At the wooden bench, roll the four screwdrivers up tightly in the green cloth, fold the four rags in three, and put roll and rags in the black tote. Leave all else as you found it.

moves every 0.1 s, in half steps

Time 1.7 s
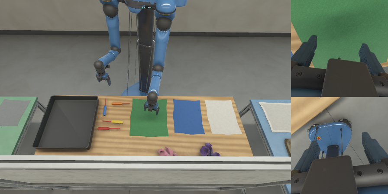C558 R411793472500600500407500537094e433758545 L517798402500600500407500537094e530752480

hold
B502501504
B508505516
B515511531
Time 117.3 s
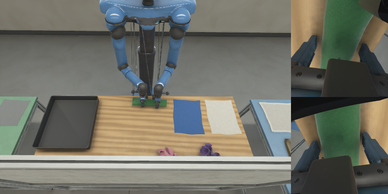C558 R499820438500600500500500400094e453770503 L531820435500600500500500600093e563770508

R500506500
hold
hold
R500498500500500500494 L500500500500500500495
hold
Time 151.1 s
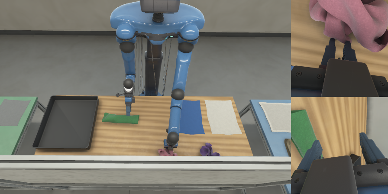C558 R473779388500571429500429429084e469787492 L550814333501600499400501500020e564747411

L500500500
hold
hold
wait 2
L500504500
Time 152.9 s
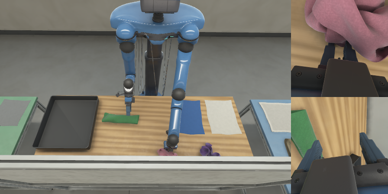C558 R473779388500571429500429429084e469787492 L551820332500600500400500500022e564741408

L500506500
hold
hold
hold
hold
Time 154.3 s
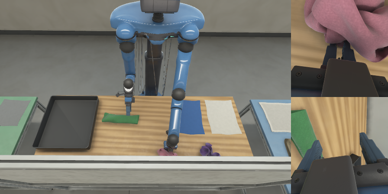C558 R472779388500571429500429429084e469787492 L551821332499600500400499500016e564741408

hold
hold
L502506502502500500500
L502506502502500500497
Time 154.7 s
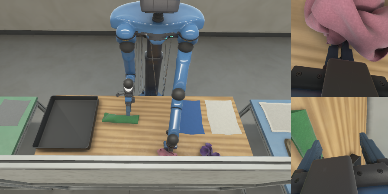C558 R472779388500571429500429429084e469787492 L551821332500600500400500500011e564741408

L502506502502500500497
hold
hold
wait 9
L502508502
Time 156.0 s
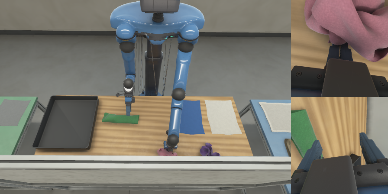C558 R472779388500571429500429429084e469787492 L550821332499600500400499500007e564740407

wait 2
L502506502
hold
L502508502
hold
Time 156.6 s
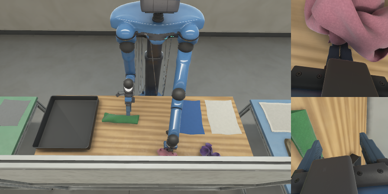C558 R472779388500571429500429429084e469787492 L550821332499600500400499500007e564740407

hold
hold
L502506504
hold
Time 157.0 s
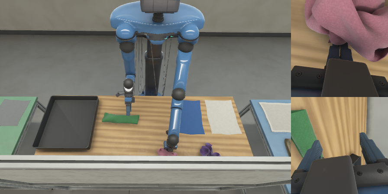C558 R472779388500571429500429429084e469787492 L550821332499600500400499500007e564740407

L502508502
hold
hold
hold
hold
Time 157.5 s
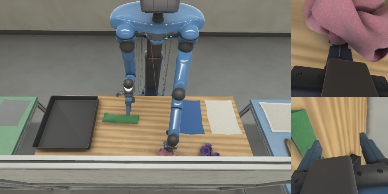C558 R472779388500571429500429429084e469787492 L550821332499600500400499500007e564740407

L502506504
hold
L502508502
hold
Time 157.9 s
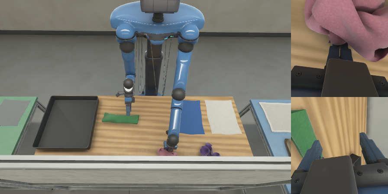C558 R472779388500571429500429429084e469787492 L550821332499600500400499500007e564740407

hold
hold
hold
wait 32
L502504500
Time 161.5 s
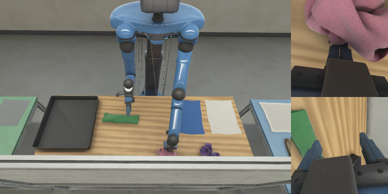C558 R472779388500571429500429429084e469787492 L550821332499600500400499500007e564740407

L502506502
L502508504
hold
L502506504
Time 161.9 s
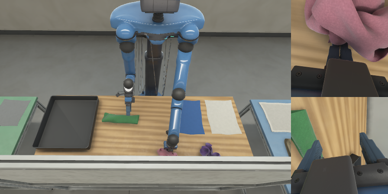C558 R472779388500571429500429429084e469787492 L551821332499600500400499500007e564740407

hold
hold
hold
L502504504
hold
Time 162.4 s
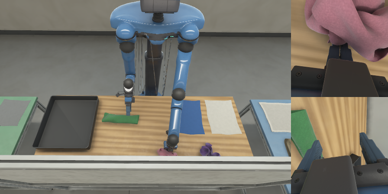C558 R472779388500571429500429429084e469787492 L551821332500600500400500500006e564741408

L502504502500500500495
hold
hold
hold
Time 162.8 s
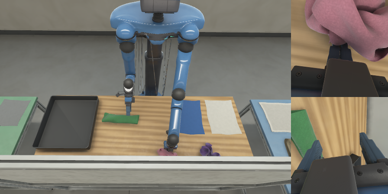C558 R472779388500571429500429429084e469787492 L551821332499600500400499500003e564742408

hold
hold
hold
L500496500500502498500
L500486500498506498500
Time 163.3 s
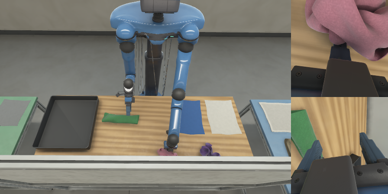C558 R473779388500571429500429429084e469787492 L551820332500600500400500501002e564742408

L498468500496510500500
L498452500494512500500
L496446500492514498500
L496446500492516498500
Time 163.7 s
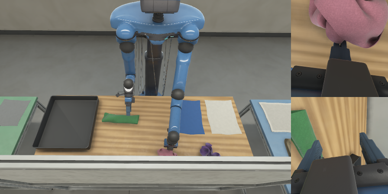C558 R473779388500571429500429429084e469787492 L550811331500600495400501509002e564750413

L496448500488520498500
L494452500484522498500
L494454502482524498500
L494452502480526498500
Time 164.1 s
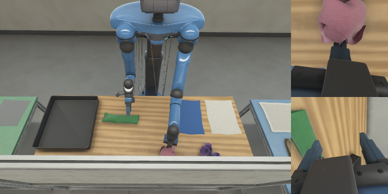C558 R473779388500571429500429429084e469787492 L549800332500599484403504525002e564756419

L494454502478524498500
L494456504478524496500
L494456504480524496500
L492456504480526498500
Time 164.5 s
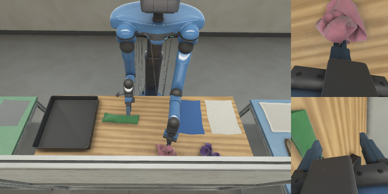C558 R473779388500571429500429429084e469787492 L548790332497595468410512542002e565762424

L490458504480526498500
L492458506480524498500
L492458506480524498500
L492458504478524498500
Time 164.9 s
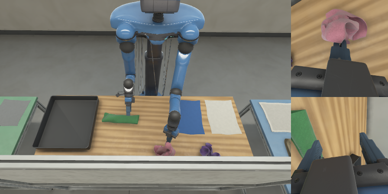C558 R473779388500571429500429429084e469787492 L546781333491589455420521556002e565766429

L490458506478524498500
L490456506480526498500
L492458506480526498500
L492458506480524498500
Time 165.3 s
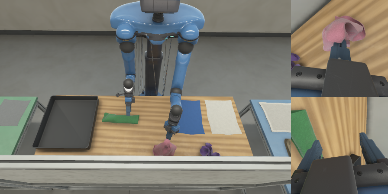C558 R473779388500571429500429429084e469787492 L544771335483581444432532566002e567769432

L492458506478524496500
L492456506478524492500
L490456506478522492500
L490456506478520492500
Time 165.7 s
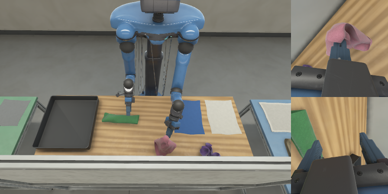C558 R473779388500571429500429429084e469787492 L542762336476572435446546571002e568771434

L490458508478520490500
L490458508478522490500
L490458508478522492500
L492456508478522490500
